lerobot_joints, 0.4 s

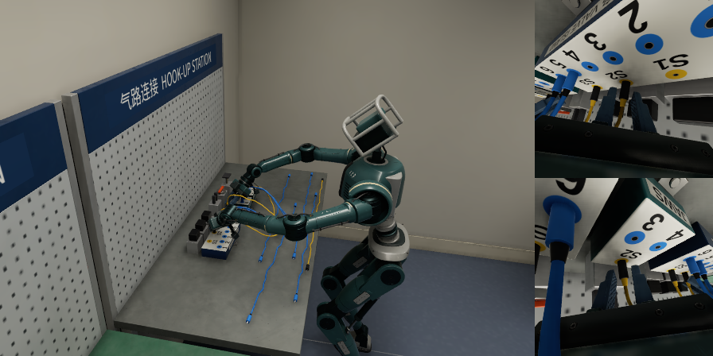R joints 85 19 -98 57 97 -36 -11, 695 -40 74, 50 48 -72, -71 70 -3, 24. L joints 81 35 -90 59 108 -42 -32, 695 183 75, 49 -49 -72, 71 71 0, 24. Torso joints 353. Base. Camera 183 1665 1101, 17 -88 -44, -98 -20 3
{"right_j1.pos": 84.8, "right_j2.pos": 18.6, "right_j3.pos": -97.7, "right_j4.pos": 56.9, "right_j5.pos": 97.2, "right_j6.pos": -35.8, "right_j7.pos": -11.3, "right_grip.pos": 22, "left_j1.pos": 81.4, "left_j2.pos": 34.6, "left_j3.pos": -90.3, "left_j4.pos": 58.6, "left_j5.pos": 108.1, "left_j6.pos": -41.7, "left_j7.pos": -31.6, "left_grip.pos": 22, "t1.pos": 353.0, "forward.pos": 0.0, "left.pos": 0.0, "turn_left.pos": 0.0}

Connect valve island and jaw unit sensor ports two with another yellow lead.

{"right_j1.pos": 89.3, "right_j2.pos": 23.4, "right_j3.pos": -97.8, "right_j4.pos": 64.5, "right_j5.pos": 96.3, "right_j6.pos": -40.8, "right_j7.pos": -8.3, "right_grip.pos": 22, "left_j1.pos": 84.6, "left_j2.pos": 38.5, "left_j3.pos": -90.7, "left_j4.pos": 63.6, "left_j5.pos": 106.6, "left_j6.pos": -45.6, "left_j7.pos": -29.3, "left_grip.pos": 22, "t1.pos": 352.9, "forward.pos": 0.0, "left.pos": -0.2, "turn_left.pos": 0.0}
